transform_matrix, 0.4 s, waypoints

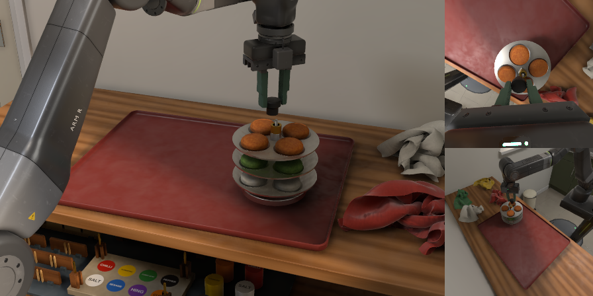R 361 583 221, 0 -1 -100, 83 56 -1, 32. Base. Camera 502 -521 702, -19 86 -47, 98 21 -1
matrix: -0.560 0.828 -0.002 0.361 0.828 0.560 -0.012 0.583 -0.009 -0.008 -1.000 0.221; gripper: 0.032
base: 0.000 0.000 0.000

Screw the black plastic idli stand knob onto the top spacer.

matrix: -0.633 0.774 -0.002 0.369 0.774 0.633 0.001 0.593 0.002 -0.001 -1.000 0.213; gripper: 0.022
